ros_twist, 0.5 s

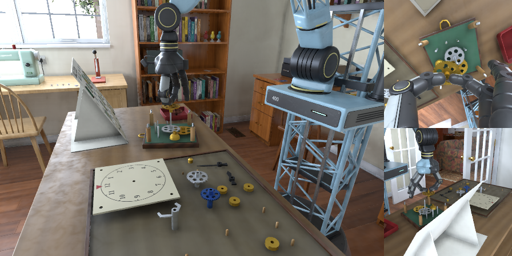R 598 -127 147, -2 0 -100, -68 -73 1, 5, tips 0 -17 158, 30 94 176, 0 12 160, -30 94 176. Base. Camera 912 663 396, -42 -83 -38, -89 45 2

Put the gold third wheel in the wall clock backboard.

twist: {linear: {x: -0.017, y: -0.116, z: -0.098}, angular: {x: 0.01, y: 0.00, z: 0.04}}
gripper: {position: 0.000}
thumb: {thumb_x: 0.000, thumb_y: 0.000, thumb_z: 0.000}
index: {index_x: 0.000, index_y: 0.000, index_z: 0.000}
middle: {middle_x: 0.000, middle_y: 0.000, middle_z: 0.000}
ring: {ring_x: 0.000, ring_y: 0.000, ring_z: 0.000}
cmd_vel: {linear: {x: 0.000, y: 0.000}, angular: {z: 0.000}}
